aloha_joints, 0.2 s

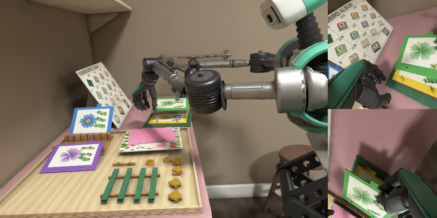R joints 95 67 -78 64 124 -79 81, 610 -371 77, 11 96 -26, 20 -28 -94, 0, tips 16 40 123, 21 51 125, 4 49 125, -12 47 121, -27 47 109. L joints 101 -1 -73 53 71 -61 26, 668 -150 99, -10 -18 -98, -86 51 -1, 31, tips 15 -24 125, 21 -70 125, 3 -70 125, -13 -71 121, -28 -72 109. Torso joints 131. Base. Camera 262 896 385, 31 -92 -26, -95 -30 -7
[1.765, -0.014, -1.277, 0.925, 1.244, -1.070, 0.450, 0.32, 0.015, -0.024, 0.125, 0.021, -0.070, 0.125, 0.003, -0.070, 0.125, -0.013, -0.071, 0.121, -0.028, -0.072, 0.109, 1.653, 1.177, -1.364, 1.125, 2.163, -1.387, 1.414, 0.00, 0.016, 0.040, 0.123, 0.021, 0.051, 0.125, 0.004, 0.049, 0.125, -0.012, 0.047, 0.121, -0.027, 0.047, 0.109, 0.131, 0.000, 0.000, 0.000]

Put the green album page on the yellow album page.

[1.765, -0.013, -1.279, 0.929, 1.239, -1.071, 0.461, 0.32, 0.015, -0.024, 0.125, 0.021, -0.070, 0.125, 0.003, -0.069, 0.125, -0.013, -0.070, 0.122, -0.028, -0.072, 0.109, 1.652, 1.216, -1.377, 1.277, 2.084, -1.285, 1.524, 0.00, 0.018, 0.075, 0.103, 0.018, 0.028, 0.112, 0.005, 0.039, 0.120, -0.011, 0.043, 0.119, -0.027, 0.047, 0.109, 0.131, 0.000, 0.000, 0.000]
